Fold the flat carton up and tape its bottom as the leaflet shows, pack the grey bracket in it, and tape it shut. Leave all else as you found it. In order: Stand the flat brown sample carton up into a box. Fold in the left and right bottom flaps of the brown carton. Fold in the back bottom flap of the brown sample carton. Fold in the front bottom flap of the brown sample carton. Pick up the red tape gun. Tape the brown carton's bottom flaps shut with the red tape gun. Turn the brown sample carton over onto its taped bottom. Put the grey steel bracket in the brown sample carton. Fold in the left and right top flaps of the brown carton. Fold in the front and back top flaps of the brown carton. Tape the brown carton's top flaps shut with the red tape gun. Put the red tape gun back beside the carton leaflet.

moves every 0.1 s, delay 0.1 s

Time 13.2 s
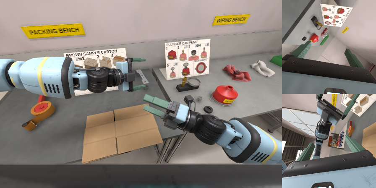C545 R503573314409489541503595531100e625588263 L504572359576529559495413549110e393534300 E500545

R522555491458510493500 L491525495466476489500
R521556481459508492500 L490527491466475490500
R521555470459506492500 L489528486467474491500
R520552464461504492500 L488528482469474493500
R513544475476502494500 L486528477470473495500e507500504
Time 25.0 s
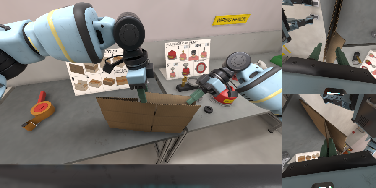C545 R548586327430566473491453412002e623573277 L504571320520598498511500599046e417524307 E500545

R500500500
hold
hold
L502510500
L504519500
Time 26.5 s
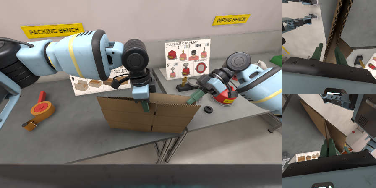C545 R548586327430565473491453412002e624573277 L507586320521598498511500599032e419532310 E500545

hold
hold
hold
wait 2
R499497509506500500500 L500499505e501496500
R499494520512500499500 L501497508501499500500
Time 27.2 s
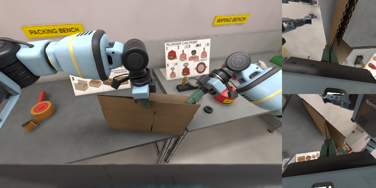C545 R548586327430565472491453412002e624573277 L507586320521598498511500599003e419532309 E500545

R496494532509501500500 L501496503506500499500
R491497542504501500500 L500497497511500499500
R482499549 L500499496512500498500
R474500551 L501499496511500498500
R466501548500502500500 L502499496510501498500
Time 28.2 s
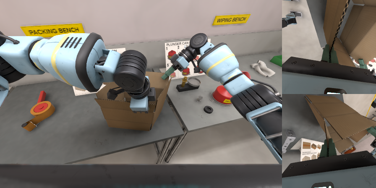C545 R524583367430569480491464407002e586563306 L506585318523594526511471595003e417526308 E500545

R443501505 L502498499513500497500
R444503497 L501499500512500498500
R446502489 L501498502509500498500
R448502482 L501497503
R452502475
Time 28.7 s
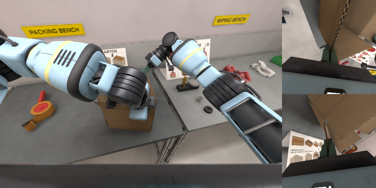C545 R494583369431570481490465407003e564559311 L506586317525588540510457590003e418525308 E500545

R456502470e495513497
R461502463
R466502460
R473502462
R482502471
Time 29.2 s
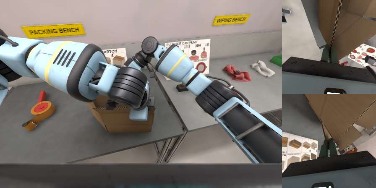C545 R472583354432571482491467406006e561565309 L506586316525589539508458590005e418526308 E500545

R490502481497502502500
R496504490
R504504505
R512504519
R526503533
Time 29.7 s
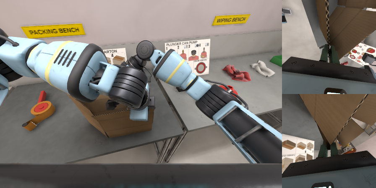C545 R468583349431570482491467406009e562567309 L506586316525589539508458590008e418526308 E500545

R537502540 L499498505505502501500
R545502537
R548502528
R550504519498500498500 L499499503
R549504513 L499500503504500503500
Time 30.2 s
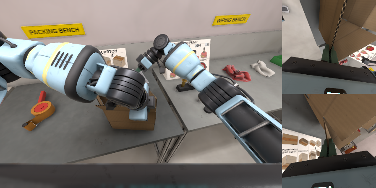C545 R485583366429568482490465407003e563561310 L507586317528587541508456589003e416526308 E500545

R545506506 L499501503505500503500
R539506501e524499499 L498502502
R526509497 L499504501505500502500
R514510497 L499506501506500502500
R505510497 L499506502
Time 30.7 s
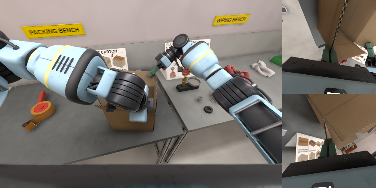C545 R509585371428567482490465407003e574561309 L507588317527586543508453588003e417527308 E500545

R501509498 L499505502503501500500e502499500
hold
L500503503
hold
hold
R499505499499499496519 L500503503501501499530
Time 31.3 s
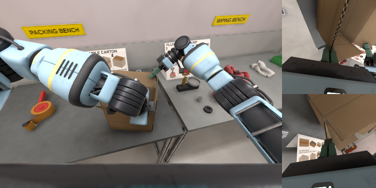C545 R511586372428567482490465407002e575561309 L506589317525585546509451587003e419526309 E500545

R502501501 L499500502
R518489503 L493486495500500499500
R536478503 L487469488499497497540
R542479499502500500500 L483469492495491494540
R537486494504500501500 L479478503490485491540
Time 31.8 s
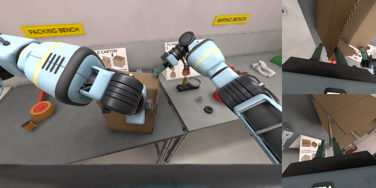C545 R519582372431569481490464407021e578558309 L504583314526585545506452587047e415523306 E500545

R529495487506500501500 L475486515485480489540
R521500481509501501500 L473491522483477488534
R512506474511501502500 L474494523483477488500
R506510469513500503540e542524471 L476495521483477489500
R500513466513500503540 L476495523483476491500e480506489
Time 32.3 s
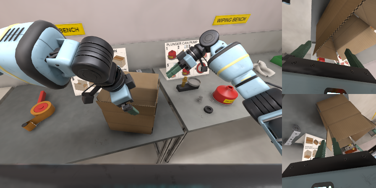C545 R533579364429570492489478403021e599566300 L490574322530590532465479591110e397526300 E500545

R496515463513500503540 L473495526481474491500e483505490
R488514464511500502531 L472495527480472492500
R479514467506499502500 L471496526479472493500
R481507478503499501500 L472493526480473494500
R491504490 L471495526480473495500
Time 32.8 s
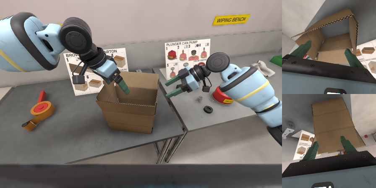C545 R528586345426567508489499401072e615577285 L475571336534593514425518563110e388530295 E500545

L474500525481474497500
L478506522483477498500
L484517516487483499500e502505502
L489530509492490500500
L494527504497495500500
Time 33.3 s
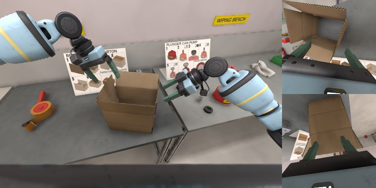C545 R526587343426567508489500401072e615578284 L462573348537593497408537515110e388533296 E500545

R500501500 L498514502
hold
hold
hold
hold
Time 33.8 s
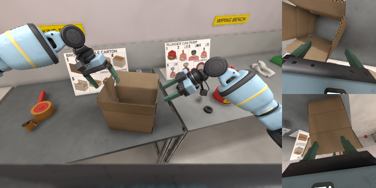C545 R526587343426567508489500401072e615578284 L461581350538593496408538510110e387536296 E500545

R497497501500498500500 L516497495500498500500
R494493502500497500500 L531493491500497500500
R487494503 L533494493500498501500
R480497502 L528497497
R476501502 L524501499e515496509
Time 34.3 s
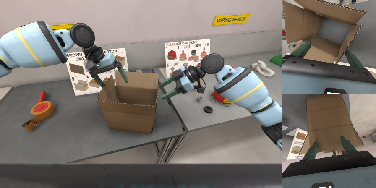C545 R522585344426567506492500400072e612577287 L472579347537593497407537507110e392535299 E500545

R475504501 L523504499e514497508
R477508501 L522507498
R480510501 L522510498
R483512501 L521513498500500501500
R486513501 L519515498500500503500
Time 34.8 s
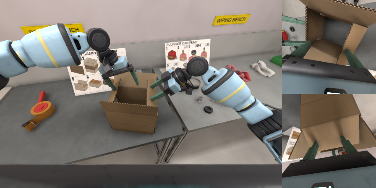C545 R510588344426567506492500400072e605579291 L484582346536593497407536507110e400534303 E500545

R489513500 L519518499501500505500
R491513500500499501500 L517521499501501508500
R494510500 L512520499501501512500
R496507500 L506518500501500516500
L502517500501500517500e533491506
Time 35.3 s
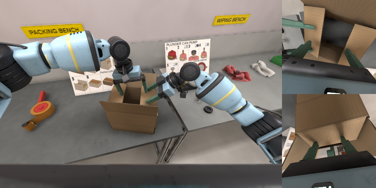C545 R506594345426567506492500400072e601582292 L492591345519598499402519508110e413534308 E500545

R501500499 L500516500501500517500
R515487499 L499515500501500513500
R530476499499500500483 L500516500501500508500
R535471506497501502500 L500515500500500502500
R531476515494501505500 L499516500499500497500
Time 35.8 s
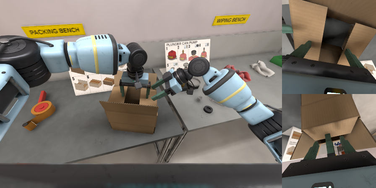C545 R515587345426567505492499400061e605580291 L493598346497600501400497507109e427532311 E500545

R526482525492501508500
R522487532490501509500
R518493536488502510500
R513496539487503512500 L498503500
R504501536488502511500
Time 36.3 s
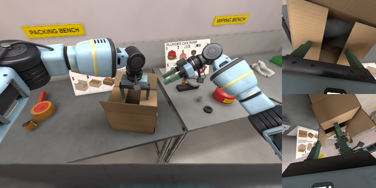C545 R528579360415553496491479403055e604575294 L493601346500600500400500507109e425534311 E500545

R496504529490502508500
R485509519493502505500
R476512511496501503500
R469515503498500502500
R466516499500501501460e487509502
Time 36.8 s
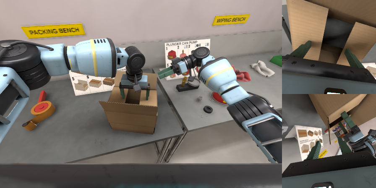C545 R521583372409541491493464407055e589574302 L493601346500600500400500507109e425534311 E500545

R476511498500501500460
R491504499500500500460
R500500500500500500461
hold
hold
